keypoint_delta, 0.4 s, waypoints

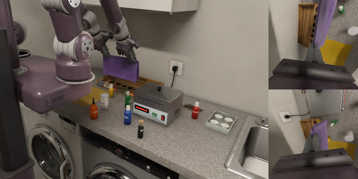R 7 303 1076, 34 82 47, -47 58 -67, 4. L -136 308 1170, 32 82 46, -48 57 -67, 4. Base. Camera 579, 2 40 92, 100 -5 0

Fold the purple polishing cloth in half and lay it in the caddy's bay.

R499500500500503497504497503 L500500502501498501497504495 B501504500
